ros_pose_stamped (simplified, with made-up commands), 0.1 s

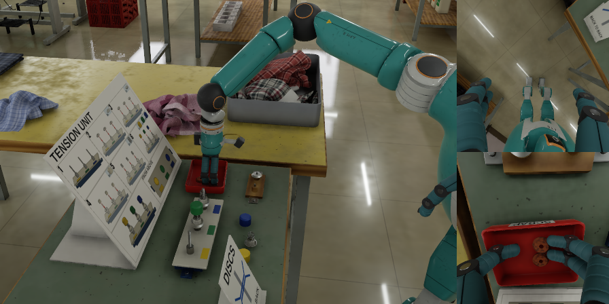R 394 -602 8, 0 -1 -100, 71 70 -1, 38, tips 0 -27 129, 12 28 131, -12 28 131. L 435 63 284, 0 0 -100, 0 -100 0, 126, tips 0 75 145, 12 -74 147, -12 -74 147. Camera 1033 243 734, -54 -66 -52, -77 63 0
right_pose: {position: {x: 0.3941, y: -0.6023, z: 0.0077}, orientation: {x: 0.386, y: 0.922, z: -0.004, w: 0.001}}
right_gripper: {position: 0.0378}
right_thumb: {thumb_x: 0.0000, thumb_y: -0.0271, thumb_z: 0.1293}
right_index: {index_x: 0.0115, index_y: 0.0278, index_z: 0.1306}
right_middle: {middle_x: -0.0115, middle_y: 0.0279, middle_z: 0.1306}
left_pose: {position: {x: 0.4351, y: 0.0631, z: 0.2837}, orientation: {x: 1.000, y: 0.001, z: 0.000, w: 0.000}}
left_gripper: {position: 0.1261}
left_thumb: {thumb_x: 0.0000, thumb_y: 0.0751, thumb_z: 0.1454}
left_index: {index_x: 0.0115, index_y: -0.0741, index_z: 0.1465}
left_middle: {middle_x: -0.0115, middle_y: -0.0741, middle_z: 0.1465}

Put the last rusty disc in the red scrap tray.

right_pose: {position: {x: 0.3938, y: -0.6023, z: 0.0258}, orientation: {x: 0.384, y: 0.923, z: -0.004, w: 0.002}}
right_gripper: {position: 0.0402}
right_thumb: {thumb_x: 0.0000, thumb_y: -0.0266, thumb_z: 0.1298}
right_index: {index_x: 0.0115, index_y: 0.0287, index_z: 0.1306}
right_middle: {middle_x: -0.0115, middle_y: 0.0288, middle_z: 0.1305}
left_pose: {position: {x: 0.4352, y: 0.0633, z: 0.2838}, orientation: {x: 1.000, y: 0.001, z: 0.000, w: 0.000}}
